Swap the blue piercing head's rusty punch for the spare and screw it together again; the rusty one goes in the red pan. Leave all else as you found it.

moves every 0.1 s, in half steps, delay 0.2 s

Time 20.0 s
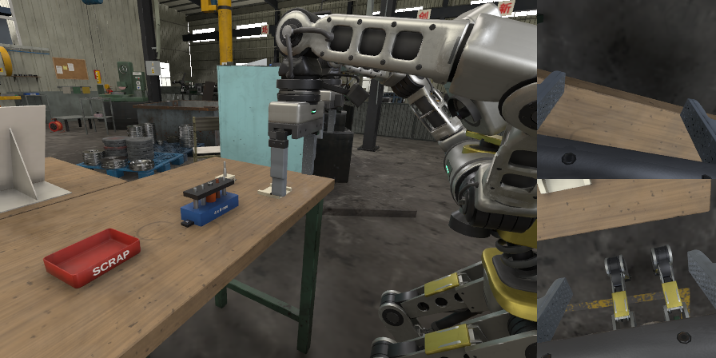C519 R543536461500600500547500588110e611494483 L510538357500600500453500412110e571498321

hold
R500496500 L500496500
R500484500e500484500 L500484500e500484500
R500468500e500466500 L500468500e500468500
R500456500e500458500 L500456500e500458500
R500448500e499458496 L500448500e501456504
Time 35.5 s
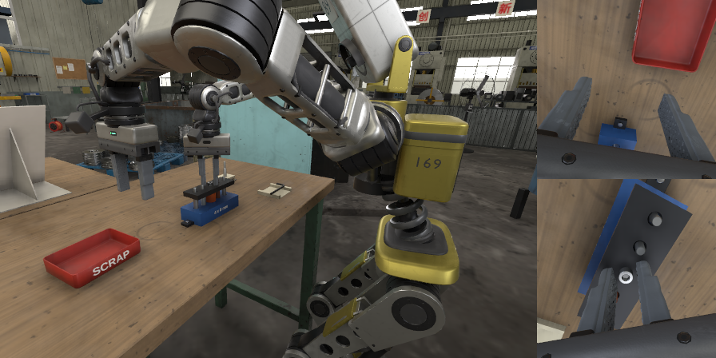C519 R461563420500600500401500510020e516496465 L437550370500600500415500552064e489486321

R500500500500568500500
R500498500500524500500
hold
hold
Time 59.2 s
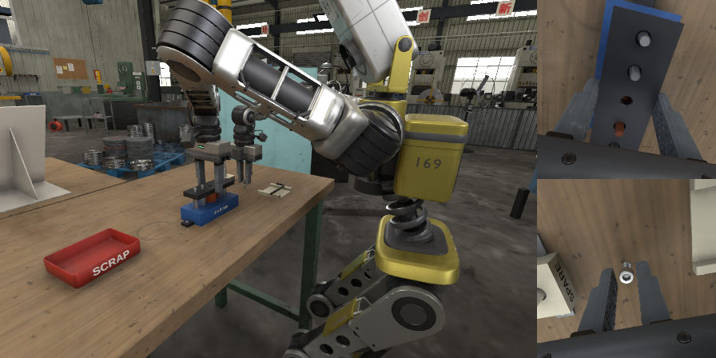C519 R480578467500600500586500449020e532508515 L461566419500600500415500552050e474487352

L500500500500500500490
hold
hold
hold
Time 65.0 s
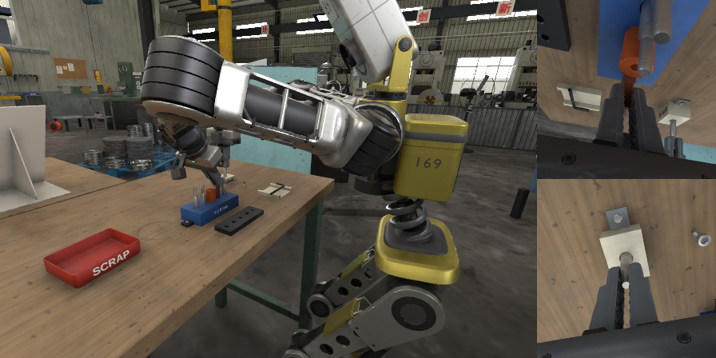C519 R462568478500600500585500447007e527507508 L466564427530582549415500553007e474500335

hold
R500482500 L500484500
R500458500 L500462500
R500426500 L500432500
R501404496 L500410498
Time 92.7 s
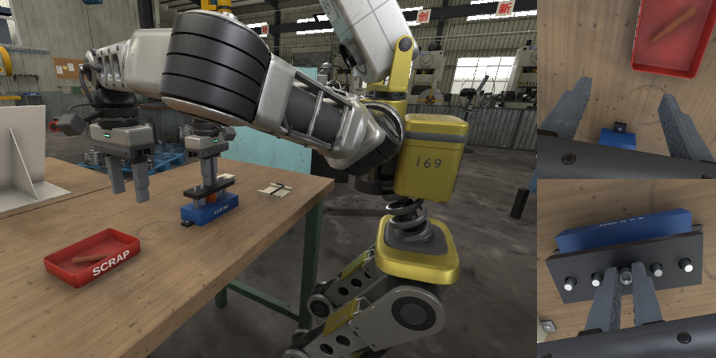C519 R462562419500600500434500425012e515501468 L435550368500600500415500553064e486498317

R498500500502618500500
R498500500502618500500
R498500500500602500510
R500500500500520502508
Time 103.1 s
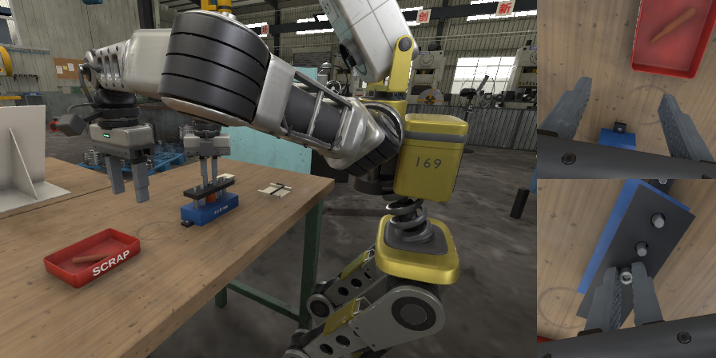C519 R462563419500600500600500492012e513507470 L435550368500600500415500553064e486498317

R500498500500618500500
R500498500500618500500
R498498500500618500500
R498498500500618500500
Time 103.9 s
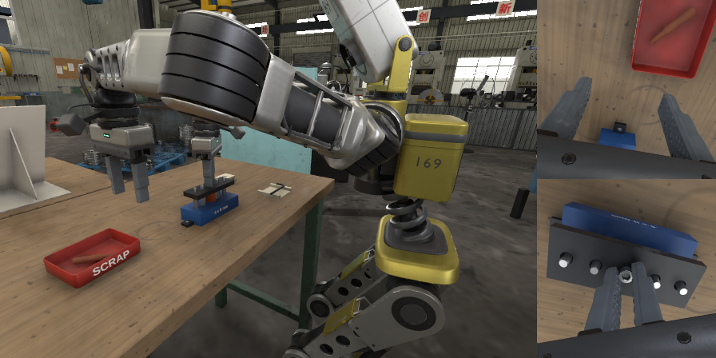C519 R461563420500600500473500404013e514503469 L435550368500600500415500553064e486498317

R502500500500620500500
R500500500500618500500
R500500500500618500500
R500500500500618500500
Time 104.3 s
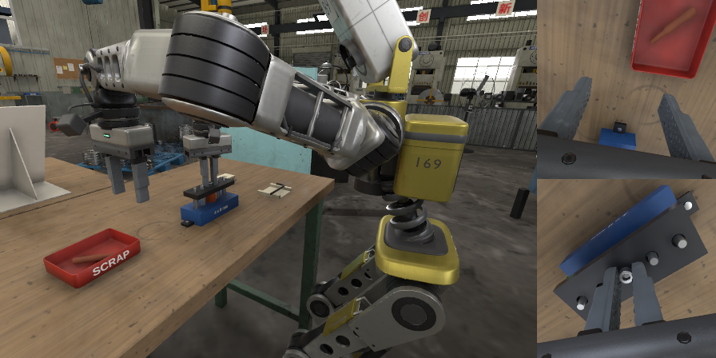C519 R462563419500600500408500460012e515499467 L435550368500600500415500553064e486498317

R500500500500610500500
R500500500500570500500
R500500500500526500500
hold
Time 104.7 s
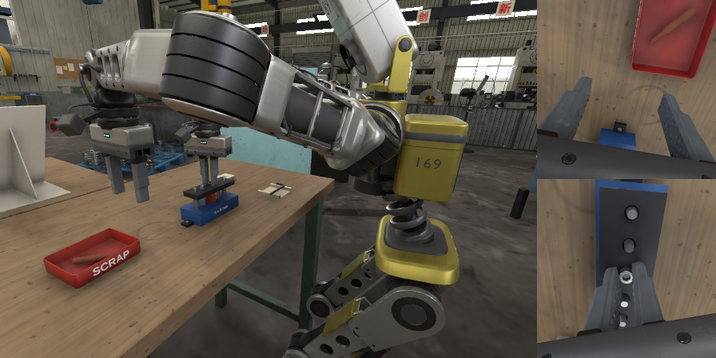C519 R462563420500600500408500539012e516497466 L435550368500600500415500553064e486498317

hold
R500500500500500500510
R500500500500500500508
hold
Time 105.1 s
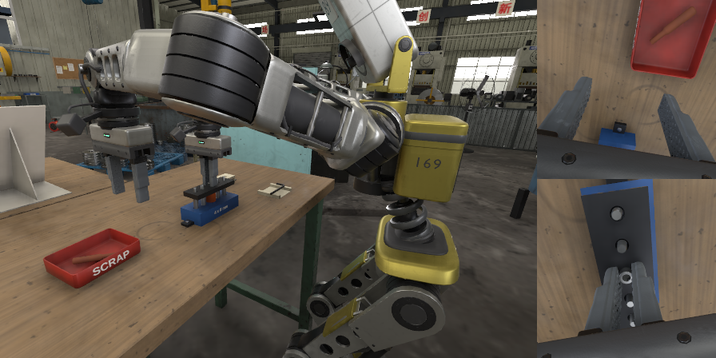C519 R462563419500600500410500544012e516497466 L435550368500600500415500553064e486498317

hold
R500496500500494500500
R500476500500462500500
R500450502500426500521
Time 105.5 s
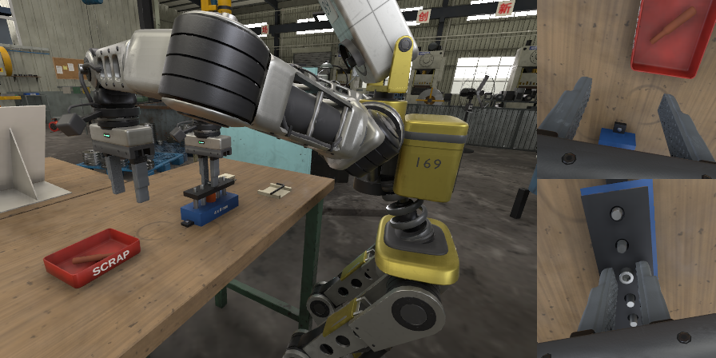C519 R462563419500600500410500544020e516497466 L435550368500600500415500553064e486498317

R505428505500410500500
R516418509500408500529
R539428523500408500500
R563446539500408500512
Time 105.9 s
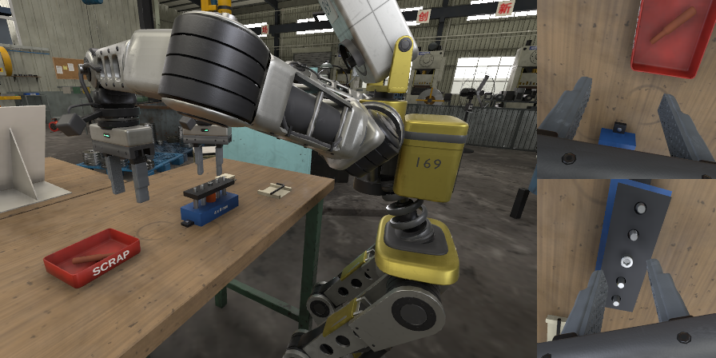C519 R462551420500600500400500491052e518492468 L435550368500600500415500553064e486498317

R579458550500408500500
R579466548500414500500
R550480529502446498500
R516494511502480498500
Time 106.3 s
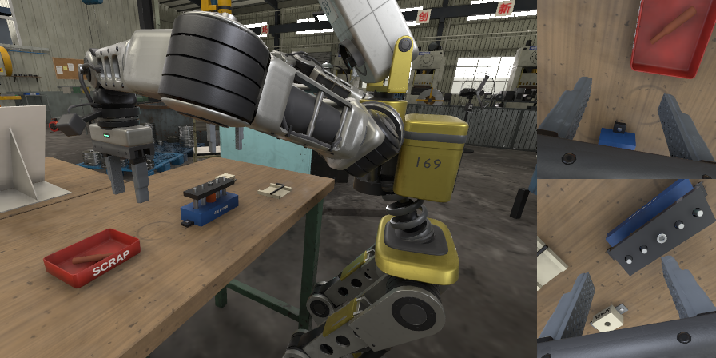C519 R476539429499600500429499430064e525486486 L435550368500600500415500553064e486498317

hold
R500502500
hold
hold
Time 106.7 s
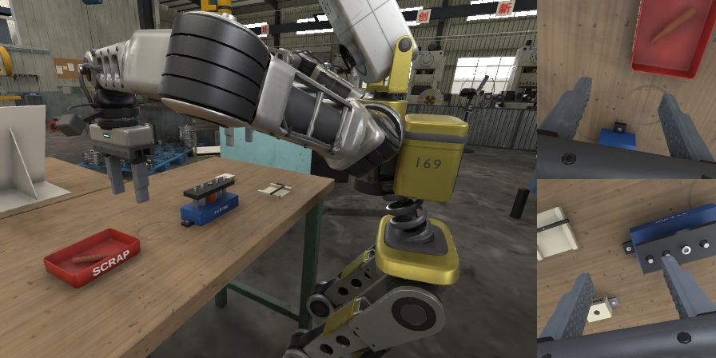C519 R480537431500600500441500419064e525485488 L435550368500600500415500553064e486498317

hold
hold
hold
hold
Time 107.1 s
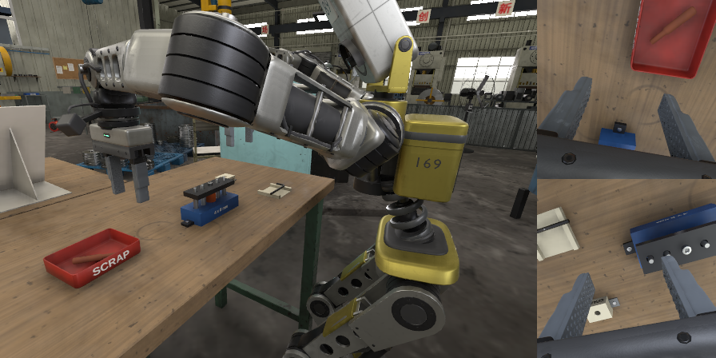C519 R481538431500600500441500419064e525486488 L435550368500600500415500553064e486498317

hold
hold
hold
hold
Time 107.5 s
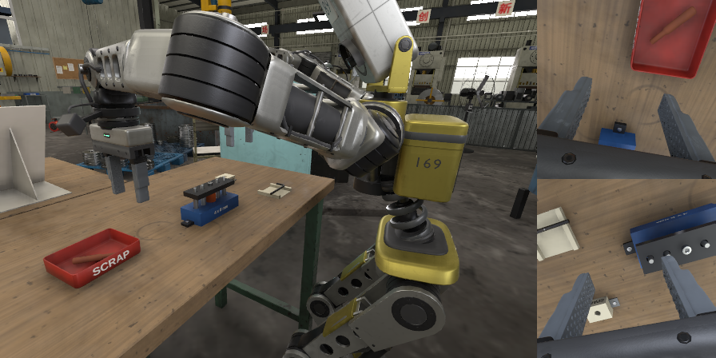C519 R481538431500600500441500419064e525486488 L435550368500600500415500553064e486498317

done
